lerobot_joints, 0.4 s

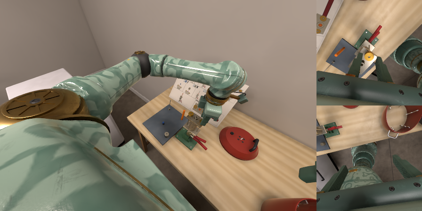R joints 145 42 -105 129 161 -101 111, 306 -149 430, 0 0 -100, 0 -100 0, 110. L joints 87 30 -81 107 123 -118 -129, 439 102 242, 1 0 -100, -90 -43 0, 33. Torso joints 348. Base. Camera 118 56 622, 47 47 -75, 71 -70 0
{"right_j1.pos": 145.0, "right_j2.pos": 41.8, "right_j3.pos": -105.2, "right_j4.pos": 128.7, "right_j5.pos": 160.8, "right_j6.pos": -101.1, "right_j7.pos": 110.9, "right_grip.pos": 100, "left_j1.pos": 86.8, "left_j2.pos": 30.2, "left_j3.pos": -81.4, "left_j4.pos": 107.4, "left_j5.pos": 122.5, "left_j6.pos": -117.9, "left_j7.pos": -128.6, "left_grip.pos": 30, "t1.pos": 347.8, "forward.pos": 0.0, "left.pos": 0.0, "turn_left.pos": 0.0}

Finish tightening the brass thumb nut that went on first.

{"right_j1.pos": 145.0, "right_j2.pos": 41.8, "right_j3.pos": -105.2, "right_j4.pos": 128.7, "right_j5.pos": 160.8, "right_j6.pos": -101.1, "right_j7.pos": 110.9, "right_grip.pos": 100, "left_j1.pos": 94.1, "left_j2.pos": 32.1, "left_j3.pos": -88.3, "left_j4.pos": 107.6, "left_j5.pos": 125.2, "left_j6.pos": -112.0, "left_j7.pos": -95.0, "left_grip.pos": 30, "t1.pos": 347.8, "forward.pos": 0.1, "left.pos": 0.0, "turn_left.pos": 0.0}
